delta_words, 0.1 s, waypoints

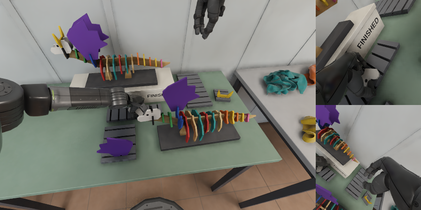R 132 178 439, -2 100 6, -31 -6 95, 13, tips 15 33 124, 23 61 126, 6 61 126, -10 41 66, -22 39 60. L -99 586 462, 0 100 0, -38 -1 -93, 26, tips 16 -18 107, 16 -76 107, 6 -43 74, -10 -40 66, -22 -39 59. Base. Head -8 47. Camera 1400, 0 75 66, 100 0 0

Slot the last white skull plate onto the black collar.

R right 0 tipaway 0 open 1t499499500i500500500m501500500r500500500l500500500 L down 1 near 1 tipaway 0 close 7t500496500i500506501m500500500r500500499l500500500 B500500500 E495501
